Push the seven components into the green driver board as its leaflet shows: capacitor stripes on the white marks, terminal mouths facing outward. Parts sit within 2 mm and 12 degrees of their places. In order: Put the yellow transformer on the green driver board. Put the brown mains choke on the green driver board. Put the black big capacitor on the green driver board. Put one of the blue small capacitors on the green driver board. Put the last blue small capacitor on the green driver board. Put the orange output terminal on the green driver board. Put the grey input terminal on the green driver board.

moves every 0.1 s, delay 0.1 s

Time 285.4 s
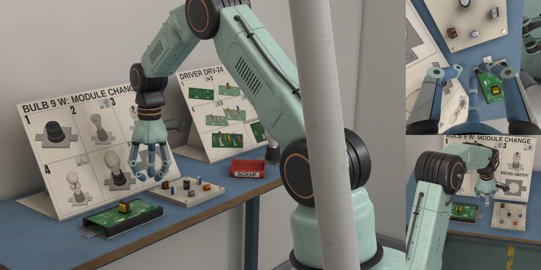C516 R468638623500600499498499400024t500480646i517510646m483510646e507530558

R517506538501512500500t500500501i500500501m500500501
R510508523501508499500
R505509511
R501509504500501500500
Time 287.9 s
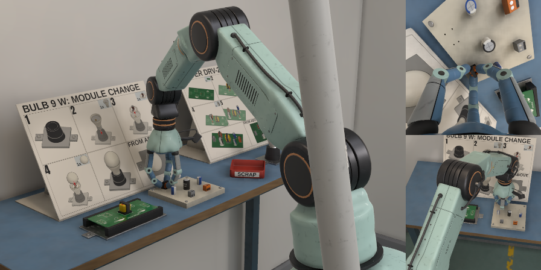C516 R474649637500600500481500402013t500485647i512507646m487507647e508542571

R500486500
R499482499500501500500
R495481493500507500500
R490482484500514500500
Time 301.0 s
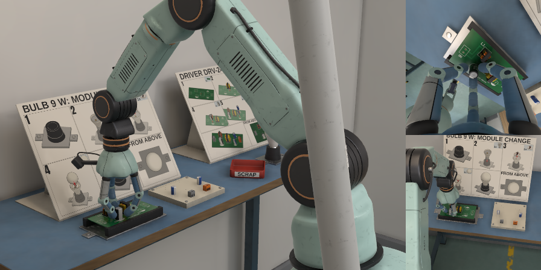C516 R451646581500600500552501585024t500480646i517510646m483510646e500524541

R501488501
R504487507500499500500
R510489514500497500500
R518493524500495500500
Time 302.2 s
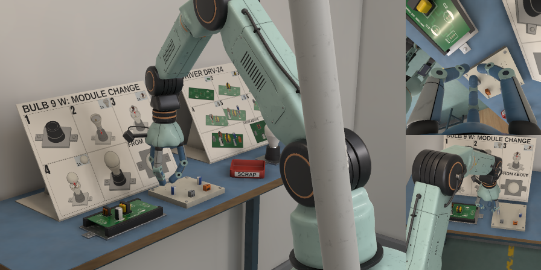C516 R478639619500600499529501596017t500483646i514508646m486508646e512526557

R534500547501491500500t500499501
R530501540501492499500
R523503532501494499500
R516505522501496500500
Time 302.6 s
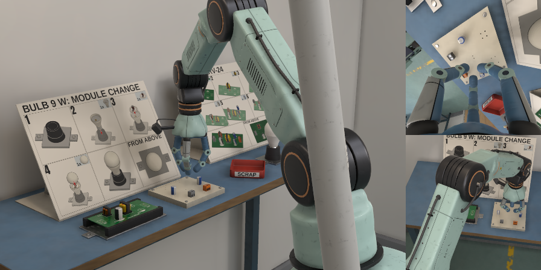C516 R492639639500600499515501599018t500483647i515508646m485508647e517533568

R509507512500497500500
R503507505
R500508502
R500506500
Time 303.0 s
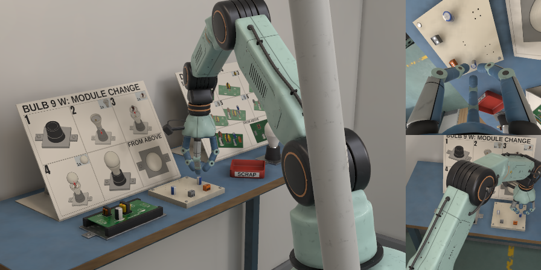C516 R497642646500600499511501599018t500483647i515508646m485508647e519538573

R500504500
hold
hold
hold
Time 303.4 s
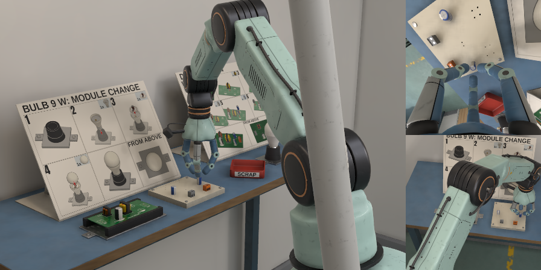C516 R497644646500600500511500599018t500483647i515508646m485508647e519538574

R500504499
R500508500
R500511500
R500511500
R500507500
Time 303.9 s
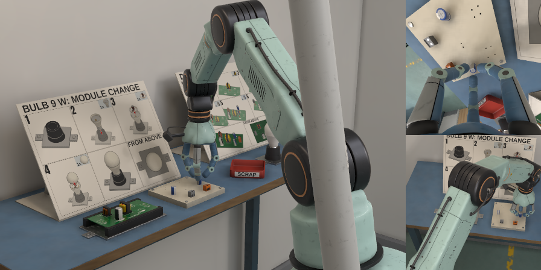C516 R497647646500600500511500599018t500483647i515508646m485508647e519540575

R500504500t500505500i496498500m505498500
hold
Rt500505500i496498500m505497500
Rt500505500i495498500m505497500
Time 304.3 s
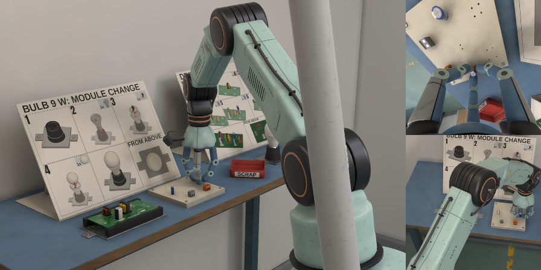C516 R497649646500600500511500599012t500486647i513507647m488507647e518541575

Rt500502499i498499499m503498498
Rt500505497i494497496m507496495
Rt500508495i490494493m511494493
Rt500509495i489494493m511493493
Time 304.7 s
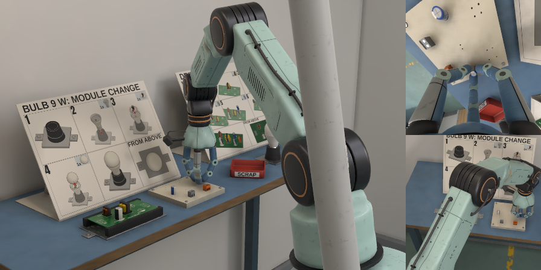C516 R497649646500600500511500599009t500488647i511506646m490506647e518541575

Rt500508496i490494494
R500496500t500506497i492495496m509495495
R500491500t500505498i493496497m508496496
R500486500
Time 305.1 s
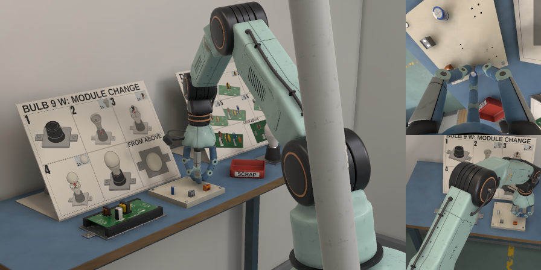C516 R497648646500600500511500599008t500488646i511506646m490506646e519540575

R499482499500501500500m507496496
R494480493500506500500t500506497
R487481486500514500500
R475487473500527500500
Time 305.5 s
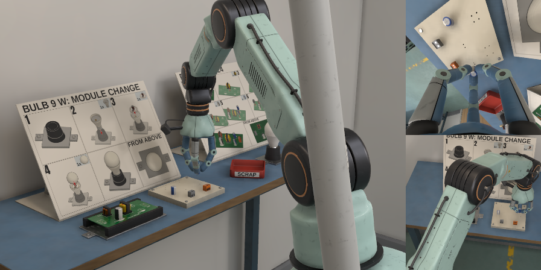C516 R495640644500600500517500599008t500488646i511506646m490506646e519536572

R465492462500538500500
R459497455500544500500t500506497i491496495m508495495
R457499453500547500500t500507497i490495495m510494495
R456500453499549500500t500508496i489494494m511494494
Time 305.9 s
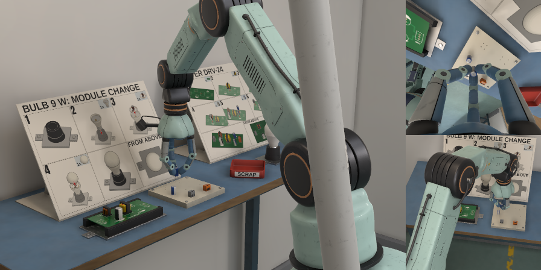C516 R480637627500600501569500573008t500488646i511506646m490506646e514529562

R457500454499548500500
R460502457500545500500
R463505460500541500500
R474508472500529500500
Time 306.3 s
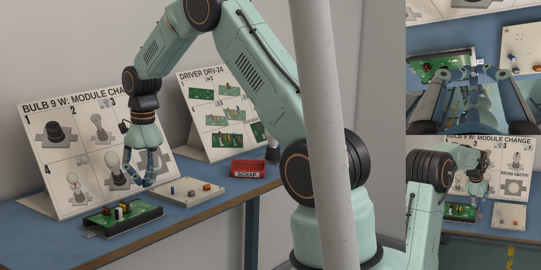C516 R462638607500600500599500512008t500489646i511506646m490506646e507526552

R485510484500518501500
R494511493t500506497i491496495m509495495
R498511498499502500500t500505497i493497496m507496496
R500509500
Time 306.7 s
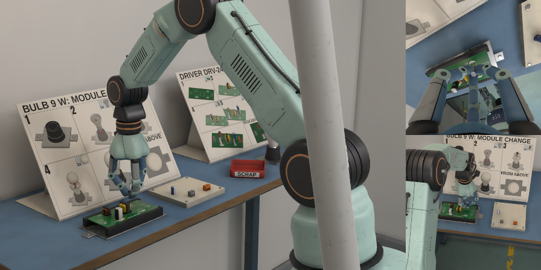C516 R456642601500600500599500490008t500488646i511506646m490506646e503527549

R500506500
R500503500
hold
hold
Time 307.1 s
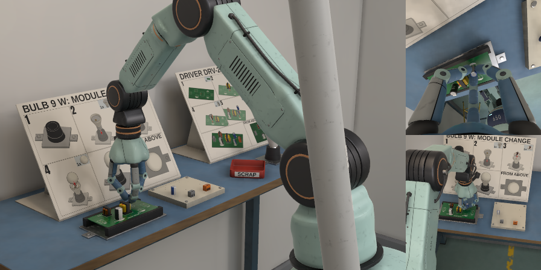C516 R456644601500600500599500489008t500488646i511506646m490506646e502528550

hold
R500502500500501500500
R500503500500502500500
R500503499500502500500
R500502499
R501502499
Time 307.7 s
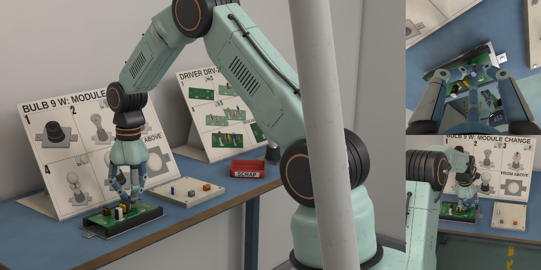C516 R456645600500600500599500487008t500488646i511506646m490506646e501528550

R501502500
R500502500
R500502500
R500503500
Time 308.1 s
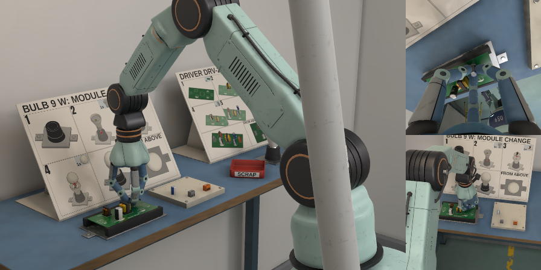C516 R456646600500600500599500487008t500488646i511506646m490506646e501529550

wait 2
R500501500t500506498i492496496m509495496
Rt500504499i495497498m505497498
Rt500501499i498499499m502499499
Rt500499500i501501500m499501500
Rt500497500i503502500m497502500
Rt500497500
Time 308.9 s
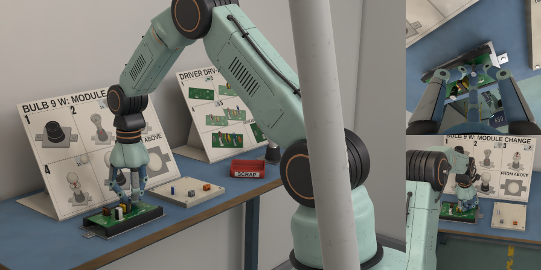C516 R456647600500600500599500487010t500487646i512507646m489507647e501529550

Ri502501500
Rt500498500m498501500
Rt500498500i501501500
hold
R500497500m499500500
R500493501t500499500
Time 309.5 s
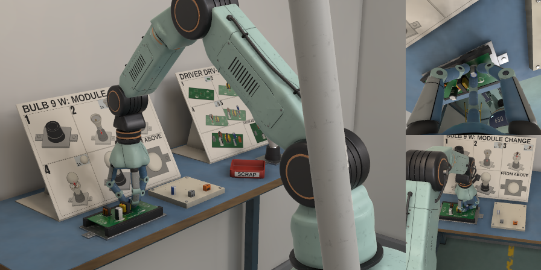C516 R456647600500600500599500487018t500483646i515509646m485509647e501529550

R501489502
R506486506
R520487520500501500500
R533489535500503500500
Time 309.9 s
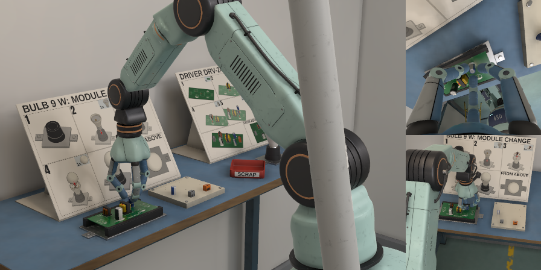C516 R457643602500600500599500487019t500482646i515509646m485509647e503527550

R541494545500503500500
R544499546500503500500m501499500
R538504539500503500500t500504499i496497498m505497498
R528507529t500500501i500500501m501500500
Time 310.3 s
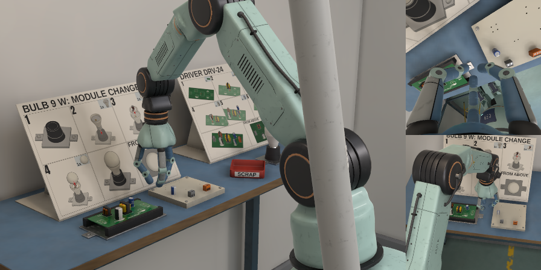C516 R473640619500600500599500483019t500482646i515509646m485509647e510528557

R514508516501501500500t500500501m499501501
R505507505
R500505500m498501500
R499504499
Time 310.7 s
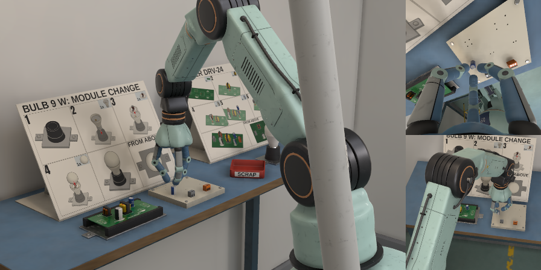C516 R481643627499600500598501481018t500483647i515509647m486508647e512531562

hold
R500501500
hold
hold
R500504500
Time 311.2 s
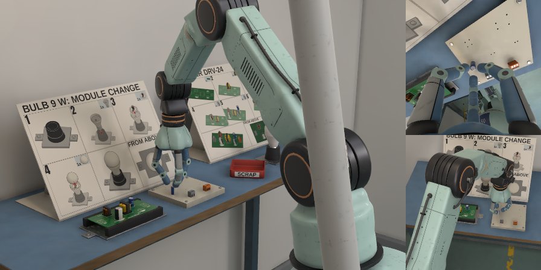C516 R481644627500600500598500481019t500483647i515509647m485509646e512531563

R499508500500501500500
R499510500
R500510500
R500508500
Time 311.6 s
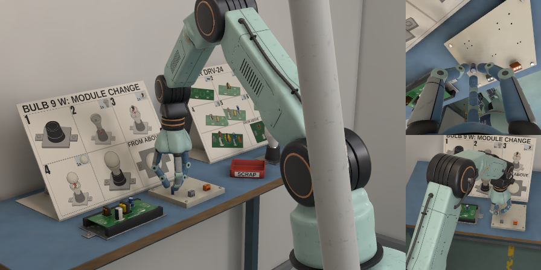C516 R481647627500600500598500480019t500483647i515509647m485509646e511532564

R500505500
hold
hold
Rt500506500i495497500m504498501
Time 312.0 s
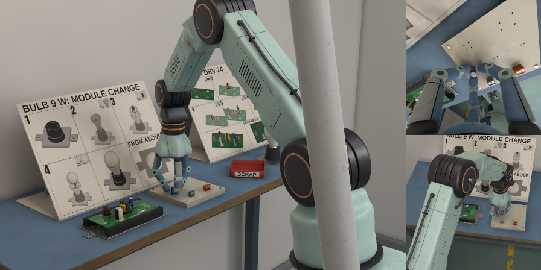C516 R481649627500600500598500480019t500483647i515509647m485509646e511534564

hold
Rt500506500i494497500m504497500
Rt500504499i494497499m506496499
Rt500503498i496498498m504497498
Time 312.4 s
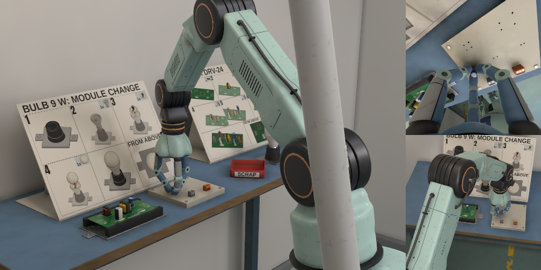C516 R481649627500600500598500480010t500488648i511507648m488507648e511533564

Rt500506497i492495495m508496496
Rt500510495i488493492m512494493
Rt500507497i491495495m509496495
hold
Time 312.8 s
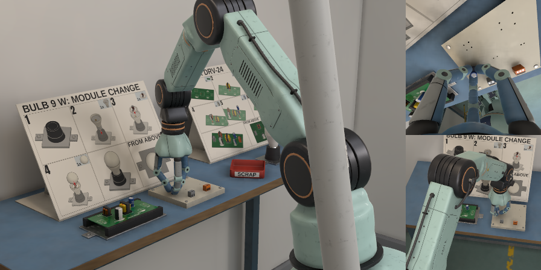C516 R481649627500600500598500480008t500489647i511506647m489506647e511533564

R500496500
R500491500
R500486500
R499482498
R494481489
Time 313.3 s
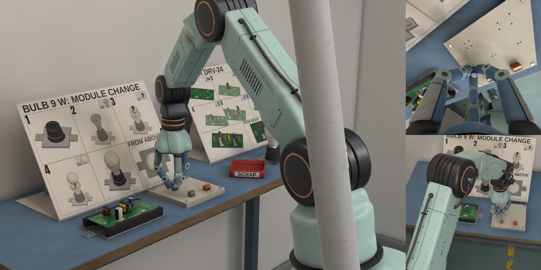C516 R481646627500600500598500480008t500489647i511506647m489507647e511532563

R487482478
R479487465
R474492455
R472498451
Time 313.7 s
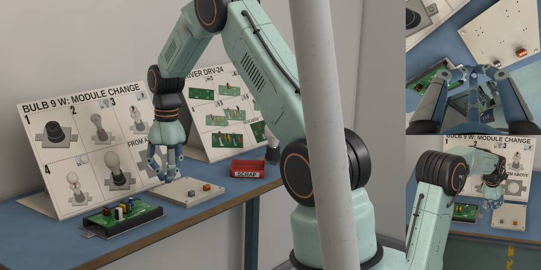C516 R475638618499600500598501480008t500489647i511506647m489507647e511526556

R474504454
R479508462
R485510474
R492512487
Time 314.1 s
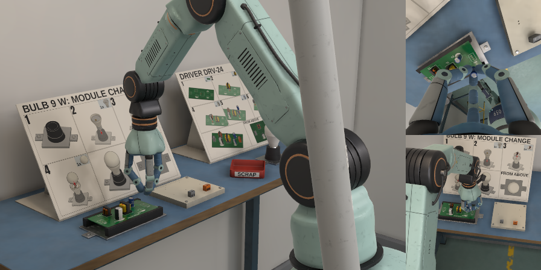C516 R465639598500600501598500480008t500489647i511506647m489507647e508521546

R498512496
R500509500
R500506501
hold
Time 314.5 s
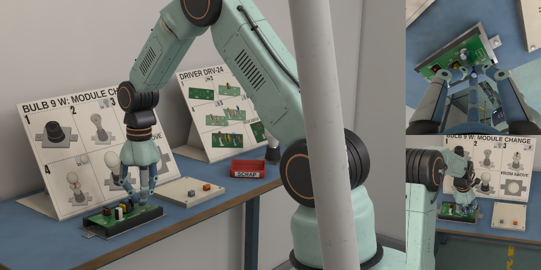C516 R463644595500600500598500480008t500489647i511506647m489507647e505523546

hold
hold
R500501500499499499500
R499502500498497499500
R499502500498497499500
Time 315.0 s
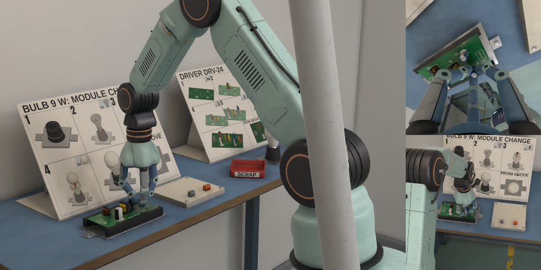C516 R463645595500600500598500481008t500489647i511506647m489507647e505524547

R500502499
R500502499
R500502499
R500502500
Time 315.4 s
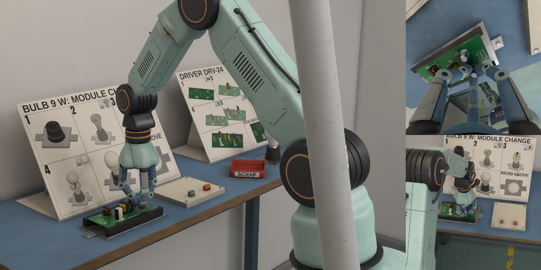C516 R462646595501600498599499483008t500489647i511506647m489507647e504525547

R500503500
hold
R500502500
R500502500
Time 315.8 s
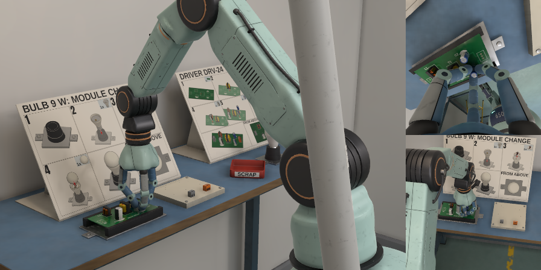C516 R462647595501600498599499483008t500489647i511506647m489507647e504525548

hold
Rt500508496i491494494m509495495
Ri490493493m510495494
Rt500509495i489492493m512494494
hold
Rt500508496i490493494m510495495
Ri490494495
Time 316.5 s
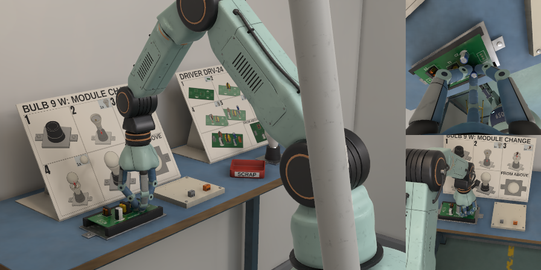C516 R462647595501600498599499483008t500489646i511506646m489506647e504525548

Rt500504499i495497498m504498498
Rt500499500i501500500m499500500
Rt500497500i502501500m498501500
Rt500496500i504502500m496502500
Rt500494500i505503500m495503500
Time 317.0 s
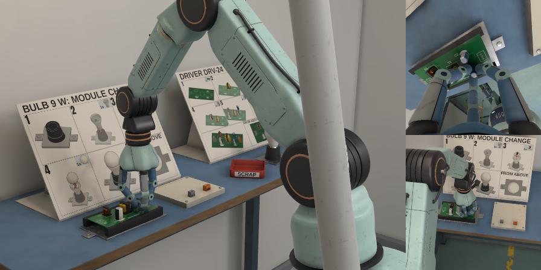C516 R462647595501600498599499483011t500487647i512506647m487507647e504525548

Ri503502500m497502500
hold
hold
R500498500
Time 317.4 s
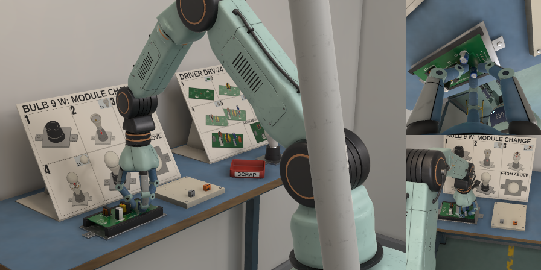C516 R462647595501600498599499483021t500482647i516509647m484509647e504525548

R500494500
R501490501
R502487502
R509486509500497500500
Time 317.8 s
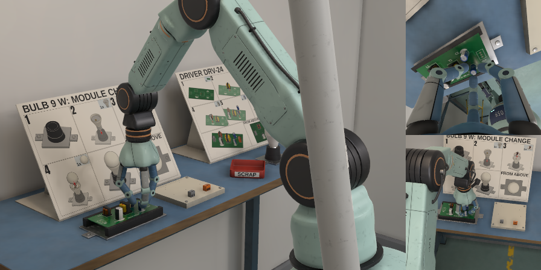C516 R463644595501600498599499483021t500481647i516509647m484509647e505524547

R520487519500492500500
R533491532501488500500
R543495541501485501500t500498500i502501500m499501500
R549498546500483501500t500496500i504503500m497502500
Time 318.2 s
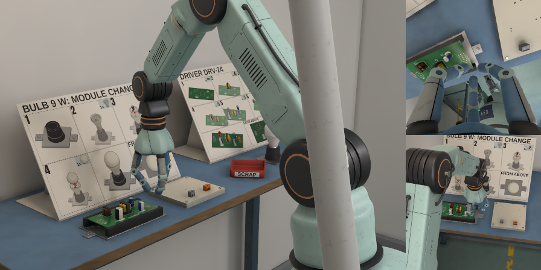C516 R473639605501600499600499497021t500481647i516509647m484510647e509522549

R549500546501482500500
R548502545501483500500
R546503543501484500500
R537506535501487500500m499500500
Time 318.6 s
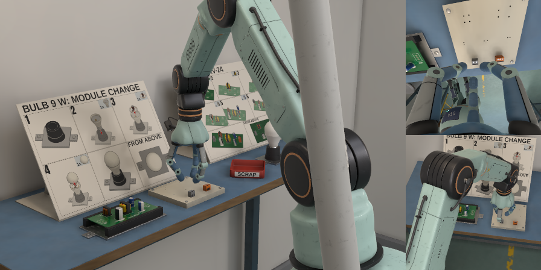C516 R494639625500600499597500522029t500478647i520511647m481511647e517524559

R523509522501491500500
R511510511501495500500
R504510503
R501508500
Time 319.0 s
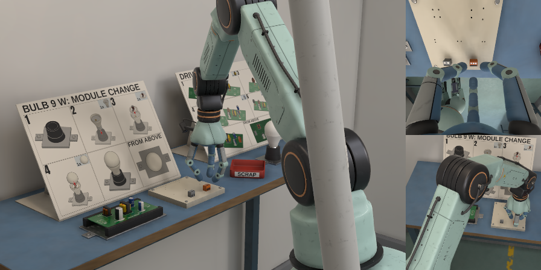C516 R503643634499600500594501534029t500478647i520512647m480511647e521529566

R500506500
R499503500
hold
hold
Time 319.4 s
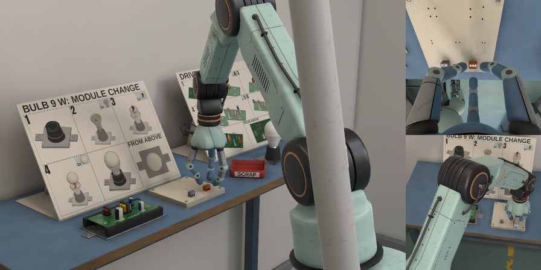C516 R503645634500600500594500534029t500478647i520512647m480511647e521530567

R500504499500501500500
R500508499
R500509500
R500508500
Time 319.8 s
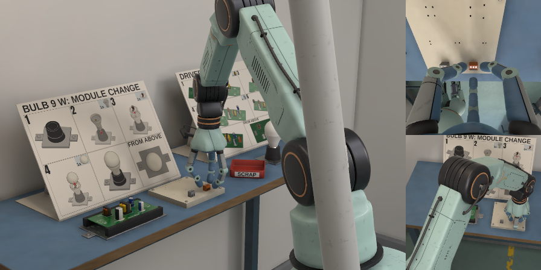C516 R503648634500600500595500533029t500478647i520512647m480511647e521530568

R500507500
R500504500t500506500i495497500m505497500
R500502500
Rt500506500i495497500m505497500
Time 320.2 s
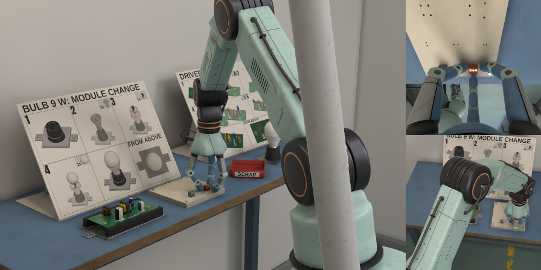C516 R503650634500600500595500533024t500481647i518510647m482510647e520532569

Rt500501500m505497500
Ri499499499m505497499
Rm505497499
Rm505497500
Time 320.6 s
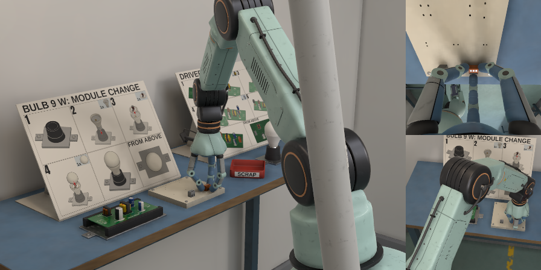C516 R503650634500600500595500533017t500482647i516510647m488507647e520532569

Rm504498500
Rm504498500
Rm505497500
Rt500504498i496497498m503498498
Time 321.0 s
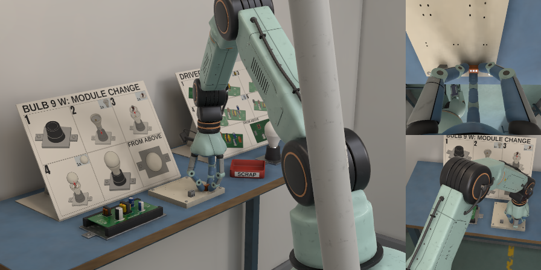C516 R503650634500600500595500533014t500482647i516510647m493504647e520532569

Rt500508497i491495496m506496495
Rt500508497m506497495
R500496500i492495496
R500491500
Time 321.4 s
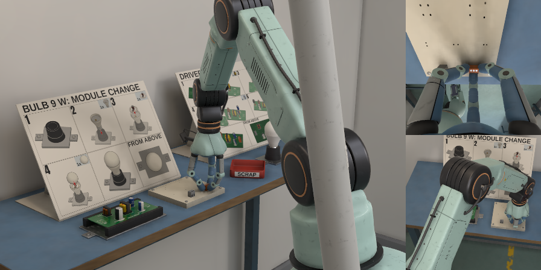C516 R503650634500600500595500533011t500484647i515510647m494503646e520532569

R500486500i492494496
R499482500
R495480496500494500500
R488483490500486500500t500507497i492493496
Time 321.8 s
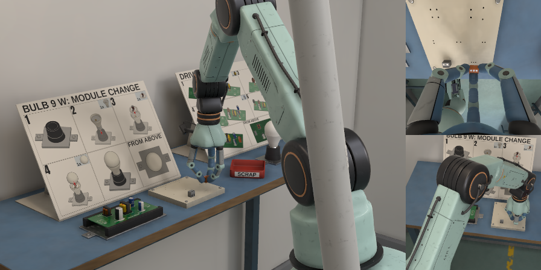C516 R503643634500600500594500534011t500484647i515510646m494504646e521529566

R477487482500473500500
R467492475500462501500i491493495m506496496
R461496470500455501500m507496496
R459499468500452501500t500509496i490492494m508495495
